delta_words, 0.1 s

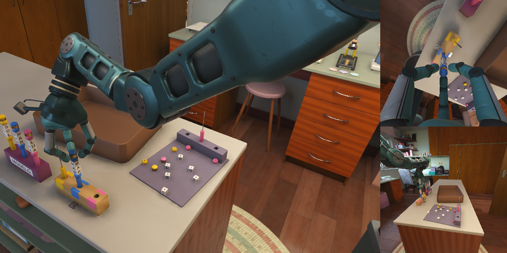R -259 447 522, 0 100 0, 49 0 87, 23, tips 0 -20 152, 17 10 152, -17 10 152. Base. Camera 614, 3 56 83, 100 -6 0

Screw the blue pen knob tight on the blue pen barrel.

R up 1 near 1 ccw 11 open 1t500500500i500500500m500500500 B500500500
